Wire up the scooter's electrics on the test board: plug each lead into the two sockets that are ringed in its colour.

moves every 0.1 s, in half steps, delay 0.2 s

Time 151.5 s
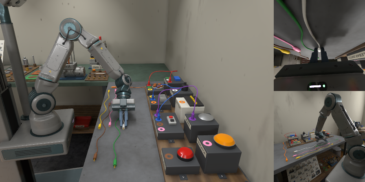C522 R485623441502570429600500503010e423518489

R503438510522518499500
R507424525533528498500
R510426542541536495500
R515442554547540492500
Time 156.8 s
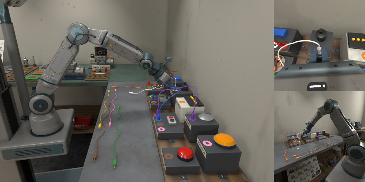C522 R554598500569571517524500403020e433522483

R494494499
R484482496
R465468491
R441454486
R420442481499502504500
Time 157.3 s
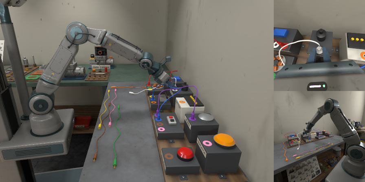C522 R552596500569570517524500403020e429519482

R399438474497504508500
R383448470496508516500
R371464466495514525500
R369482468495518536508
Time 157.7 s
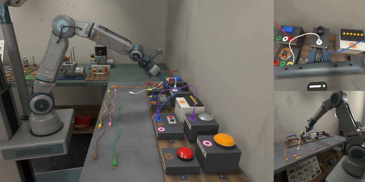C522 R535584496567573515522500403020e410510479

R369498472494524546500
R383510488495528554500
R411522516496530558500
R445534549500530559500
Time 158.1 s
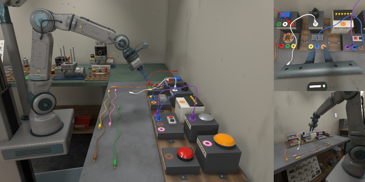C522 R509581490548588505509500400028e396506473

R474544575502530559500
R490548589506530557500
R495550592508530558500
R498550591513530556500
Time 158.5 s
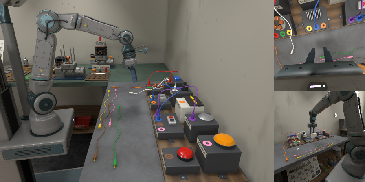C522 R498588500510599499488500401028e410511486

R502548591515530554500e606574563
R507548594519530553500
R516548593521528551500
R523550584524528550500
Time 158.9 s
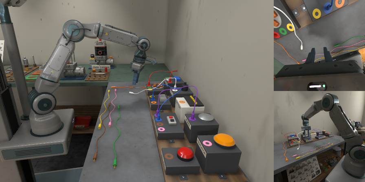C522 R498597519472596509467500406028e432526499

R524556572524526546500
R519554553523522537500
R512548530517516525500
R504534513510512514500
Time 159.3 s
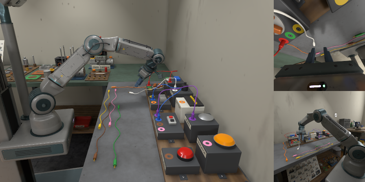C522 R502608535446579530450499413028e451544501

R501516506505506507500
hold
hold
hold
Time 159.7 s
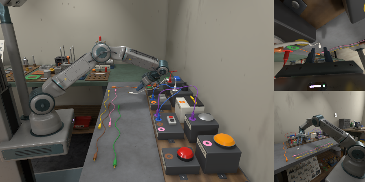C522 R503614538441571539444500417028e454548500

R483506510500500498491
R465512521
R445522535500498500500
R438532540
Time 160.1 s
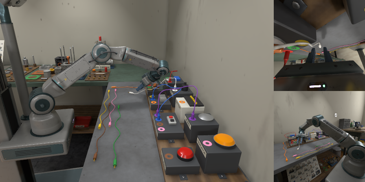C522 R501615539441571539444500417019e452546502

R453540532
R474536517
R494526503
R498512500
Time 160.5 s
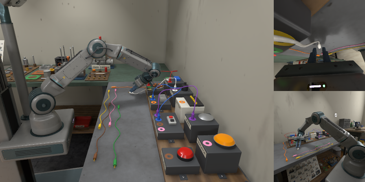C522 R491621546441571539445500416019e447543505

R500504500
R500504500500500500481
hold
hold
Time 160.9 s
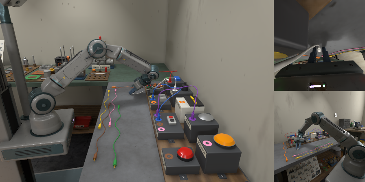C522 R491623546441571539445500416019e448543505

hold
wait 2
R502488500499498496500
R502468500495496491500
R502438500488492482500
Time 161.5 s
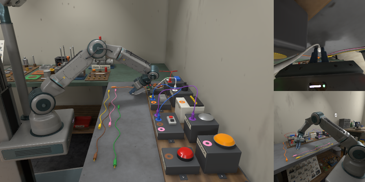C522 R490623546441571539445500416011e447543505

R502420498482488471500e444452513
R505420497477482459500
R508432497475478450500
R511440495475478446500
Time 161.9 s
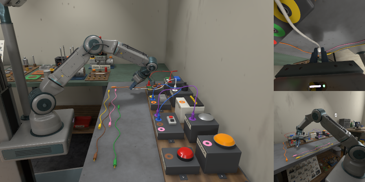C522 R491611546450582528451500413011e437534507

R510442497475478446500
R511442495477478444500
R510444497481476445500
R510444497484476443500
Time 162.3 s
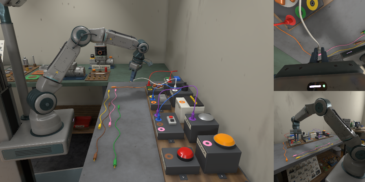C522 R493599545482598507466500406011e421524508

R510444497486478442500
R512444498488478442500
R518444498490478442500
R553448499493478445500
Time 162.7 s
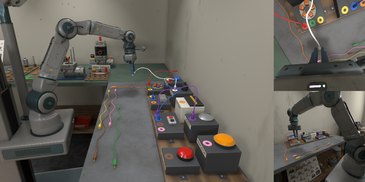C522 R495587545522598496481500402011e405515503

R591458502495480451500
R623474503497486463500
R635486504500490474500
R639492505501492480500
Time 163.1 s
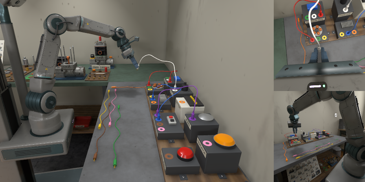C522 R508578545556583498496500400011e403514502

R639498505500494484500
R635506504500496486500
R625518503500496488500
R591546502501496490500
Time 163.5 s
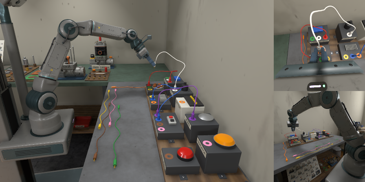C522 R536576546566575500501499400011e419524510

R552570501
R522572501501498496500
R510554499
R502528498
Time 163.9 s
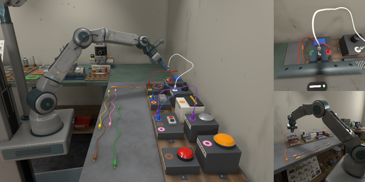C522 R552586547570571502503500400011e429532513

hold
hold
hold
R500500500
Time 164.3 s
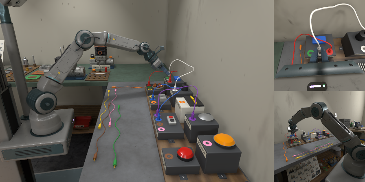C522 R552591547571571502504499400011e430533514

R500502500
R500508500
R502516498500500498500
R502518498
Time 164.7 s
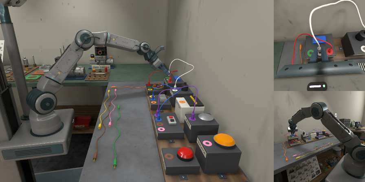C522 R552592547571571502504499400011e430533514

R500518500
R500516500
R500518500
R500518498
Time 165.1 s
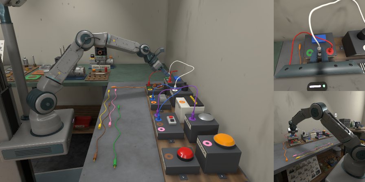C522 R552595547571570502504500400011e430534515

R500520500
R500524500
R500524500
R500530500
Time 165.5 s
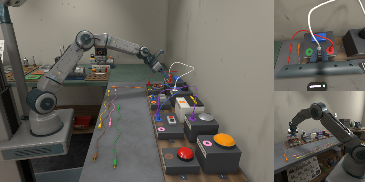C522 R552597546572569502504500400011e430534516

R502534500
R502532500
R500524500
R500512500
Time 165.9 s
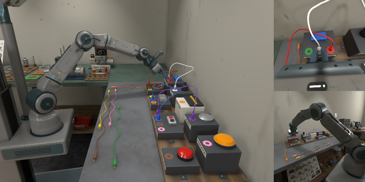C522 R552599546573568503504500400011e430535517

R500500500
R500496500
hold
hold
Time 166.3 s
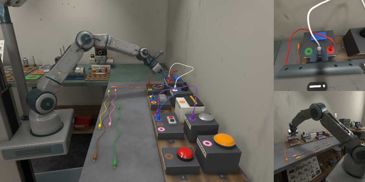C522 R553599546572570502504500400011e430534516

R500496500502500500510
hold
hold
hold
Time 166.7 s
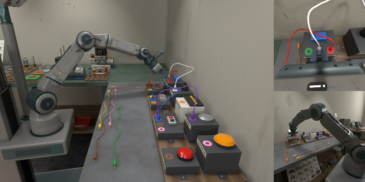C522 R553598547571570503504500400021e430534515

R498500500
R488490498e485494506
R474476498e471484504
R452458499e454468496
R432448497500502502500e439454486
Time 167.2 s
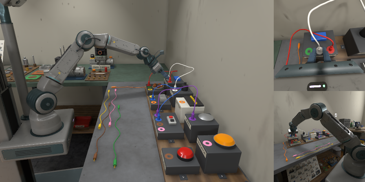C522 R551597546571570503504500400021e427533516

R408440495499506506500
R390442495498512512500
R377454495501520520500
R372470493502530531508
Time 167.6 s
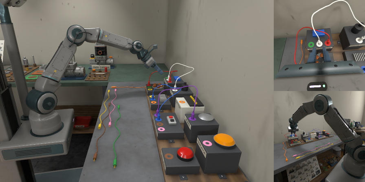C522 R536586546570572501501500400021e413523512

R372488489505538539500
R377498485506542543500
R393510471512544544500
R411518454514544544500
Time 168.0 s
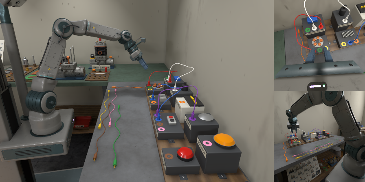C522 R510581544552585490480501402029e402517508

R435528433518544543500
R453534419521544541500
R464538408525544540500
R467538405527544538500
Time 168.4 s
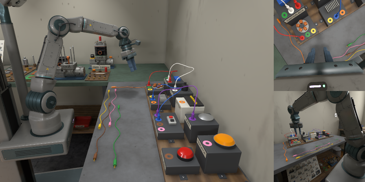C522 R494584534522597489452501412029e403514501

R467538405530544534500
R467536405532544533500
R469536405534542529500
R469536403535542525500
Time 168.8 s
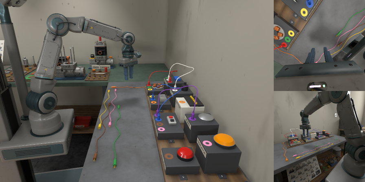C522 R487592515496600506427501432029e406512492

R469536405537542523500
R468536407539542522500e522500469
R472538411540542518500
R473540420539540513500
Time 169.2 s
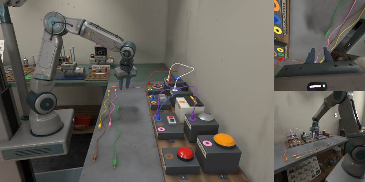C522 R481599496484593534410501457029e410511483

R478544436537538509500
R485546460533534507500
R492544485526526504500
R496534499518516502500
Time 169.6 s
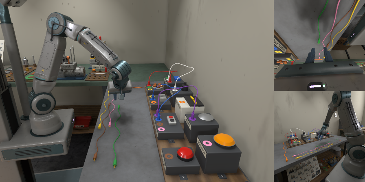C522 R476608481490578562401501484029e418513478

R499520504508508501500
hold
R500500500500500500500
hold
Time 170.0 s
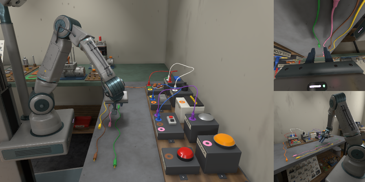C522 R475614480496571571400500495029e422515478

hold
R499506520500500500491
R501512540
R500524563
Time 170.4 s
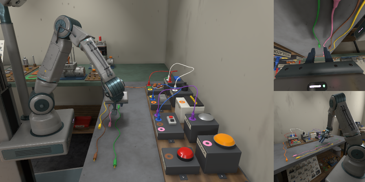C522 R475614480496571571400500495029e422515478

R498532570
R499538554
R500536528
R501524508e516512514
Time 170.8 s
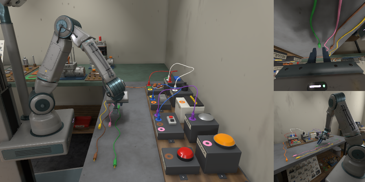C522 R475619493496571571400500494020e423516482

R500510502e509506509
hold
R500502500
hold
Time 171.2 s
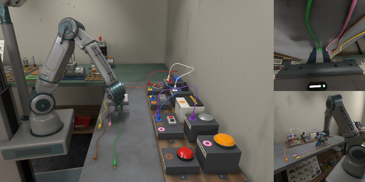C522 R475623494496571571400500495019e425517484

R500502500500500500481
hold
hold
hold
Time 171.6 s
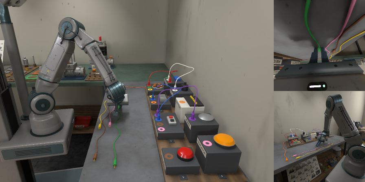C522 R475623494496570571400500495010e425517484

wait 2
R500488500496498499500
R502468500490492499500
R504442513480482497500
R508428527472472496500
R516432547463464493500
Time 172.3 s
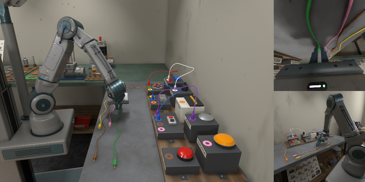C522 R475619495494574567400500491010e419514483

R522444562459458488500
R526454572458456484500
R526458572460456482500
R525458570461456478500
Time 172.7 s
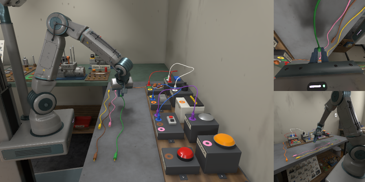C522 R479606505484589543406500465010e410512487

R526458572463456477500e481508548
R526456572465456473500e481510548
R526458572466458471500
R526458572468456467500
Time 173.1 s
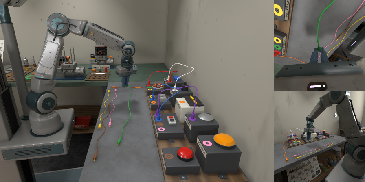C522 R484597519490599513422500438010e407513496

R526458572473456464500
R526458572475456462500
R529456571477456461500
R533456571481456459500
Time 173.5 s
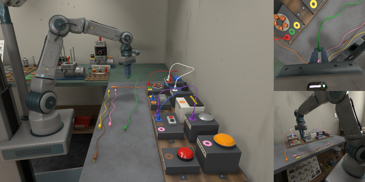C522 R489589534513599492445500417010e402515503

R541458570483456459500
R570462564487458460500
R602470554491462462500
R626480535496470469500
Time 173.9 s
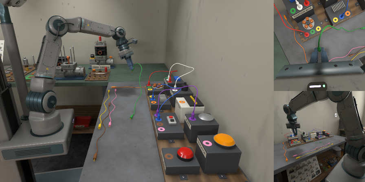C522 R497580549543589488473500404010e399516508

R634488520497478475500
R638494511498484482500
R639500505500486486500
R635506502502488486500
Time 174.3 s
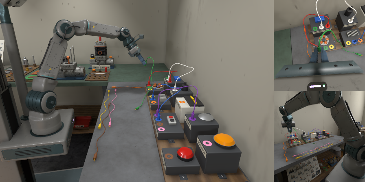C522 R521576556562579495493499400010e411524516

R625516499502488486500
R591544500501490490500
R555570499501494494500
R522570499
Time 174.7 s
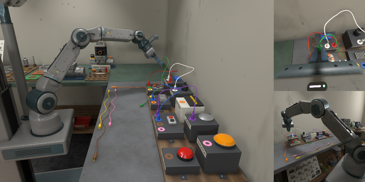C522 R547579557569573501502499400010e429535518

R508552497500498498500
R503526496
hold
hold
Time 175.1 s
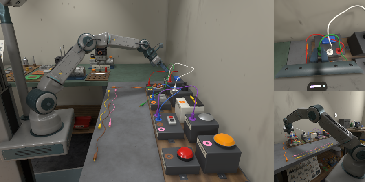C522 R552591557570571503504500400010e431538520

hold
hold
R500508498500500498500
R501516496501500496500
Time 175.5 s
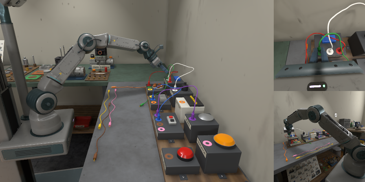C522 R552591557570571503504500400010e431538520

R501520496
R500518498
R500516498
R500516500
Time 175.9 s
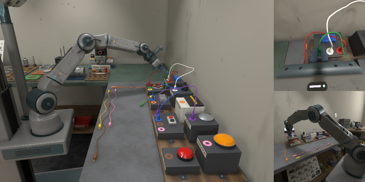C522 R552594557571570503504500400010e430538521

R500516500
R500520500
R500524500
R500524500
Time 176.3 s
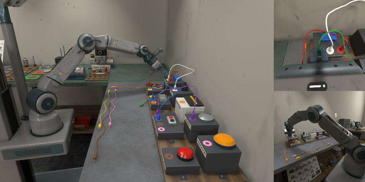C522 R552597556572569503504500400010e430539521

R502532500
R502536500
hold
R500526500
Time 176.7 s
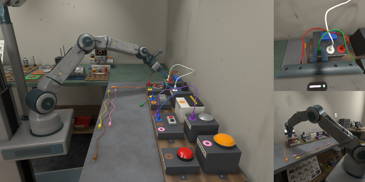C522 R552599556573568503504500400010e430539522

R500514500
R500500500
R500498500
hold
